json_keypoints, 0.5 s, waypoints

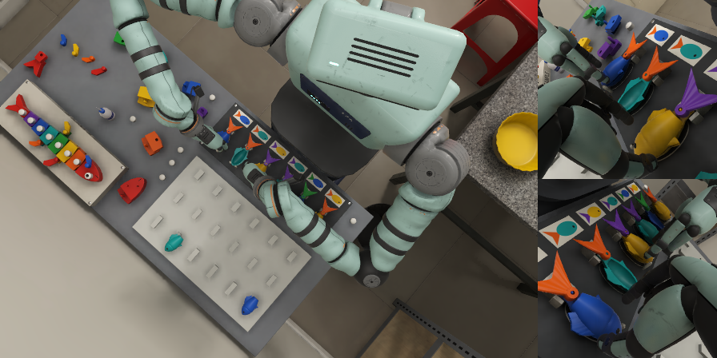R 320 -194 852, -4 -1 -100, 1 100 -1, 24, tips 12 13 105, 12 65 106, 6 36 59. L 319 -54 852, 0 0 -100, 1 100 0, 24, tips 13 -14 104, 13 -64 106, 6 -36 59. Base. Camera 368 40 1838, -7 -6 -100, -66 75 0
{"right": {"points": [325.3, -193.0, 971.5, 319.8, -216.7, 852.0, 320.2, -172.3, 851.4], "thumb": [12.4, 13.4, 104.5], "index": [12.2, 64.6, 105.6], "middle": [5.7, 36.1, 58.9]}, "left": {"points": [319.1, -53.7, 972.1, 319.0, -32.0, 852.0, 318.4, -75.6, 852.1], "thumb": [12.9, -14.0, 104.2], "index": [12.8, -64.2, 105.5], "middle": [5.6, -36.1, 58.9]}, "base": [0.0, 0.0, 0.000]}

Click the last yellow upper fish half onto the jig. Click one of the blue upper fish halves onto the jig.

{"right": {"points": [321.6, -194.3, 970.9, 316.2, -210.4, 851.2, 316.4, -181.2, 850.8], "thumb": [12.5, 24.3, 104.6], "index": [12.2, 54.7, 105.6], "middle": [4.7, 36.3, 61.4]}, "left": {"points": [315.1, -54.1, 972.2, 314.9, -40.7, 852.2, 314.5, -67.6, 852.3], "thumb": [12.9, -26.7, 104.2], "index": [12.9, -52.7, 105.5], "middle": [5.6, -36.5, 62.1]}}
